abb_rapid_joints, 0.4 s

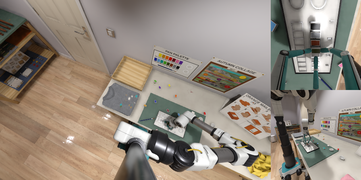R joints 61 67 -110 120 -124 51 95, 251 -228 840, 0 14 -99, -85 51 7, 27, tips 0 -22 199, 19 11 199, -13 7 197. Torso joints 540. Base. Camera 25 12 2038, 33 15 -93, 40 -92 -1
MoveAbsJ [60.7,67.3,-110.2,119.7,-124.4,50.7,95.0], vmax, fine, tool0;
g_MoveTo 26.7;
Set_thumb [0.0,-22.3,198.6];
Set_index [19.1,11.3,199.0];
Set_middle [-12.7,7.4,197.3];
Set_torso [539.6];
Set_base [0.0,0.0,0.0];

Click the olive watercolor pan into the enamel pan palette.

MoveAbsJ [60.1,67.2,-110.2,119.0,-124.9,49.8,95.3], vmax, fine, tool0;
g_MoveTo 11.9;
Set_thumb [0.0,-17.5,197.5];
Set_index [14.4,4.3,197.1];
Set_middle [-12.2,7.6,197.2];
Set_base [0.1,-0.1,0.0];
